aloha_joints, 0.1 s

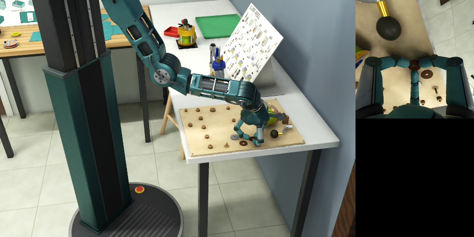R joints -22 22 63 36 -65 114, 482 225 6, 0 0 -100, -21 -98 0, 23, tips 0 -21 136, 17 10 136, -16 9 135. Torso joints 745. Base. Camera 910 -818 883, -48 66 -57, 82 57 -3
[-0.383, 0.384, 1.093, 0.632, -1.129, 1.987, 0.15, 0.000, -0.021, 0.136, 0.017, 0.010, 0.136, -0.016, 0.009, 0.135, 0.745, 0.000, 0.000, 0.000]

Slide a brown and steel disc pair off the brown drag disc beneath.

[-0.382, 0.384, 1.092, 0.632, -1.129, 1.987, 0.17, 0.000, -0.022, 0.136, 0.018, 0.010, 0.136, -0.017, 0.009, 0.135, 0.745, 0.000, 0.000, 0.000]
